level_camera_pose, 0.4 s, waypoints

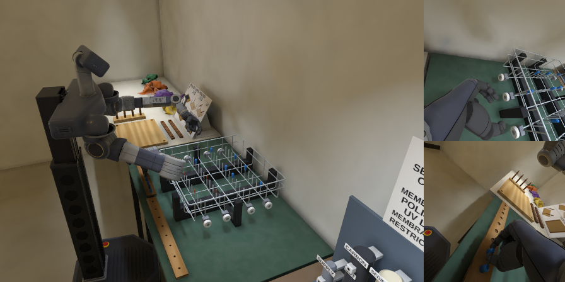R -363 956 1377, -3 100 8, -42 -8 90, 2, tips 15 34 125, 16 58 126, 7 44 74, -10 40 66, -21 39 59. L -107 815 1620, 4 47 -88, -86 -43 -27, 46, tips 14 -16 124, 23 -77 125, 6 -78 125, -10 -40 66, -22 -39 59. Base. Camera 986, 0 48 88, 100 0 0
R409739594497600508458492590002t500500500i500500500m500500500r500500500l500500500 L473704655504547412414457473046t500500500i500500500m500500500r500500500l500500500 B500500500

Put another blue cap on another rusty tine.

R409738594497600508458492590000t501511496i502490496m500500495r500500496l501501496
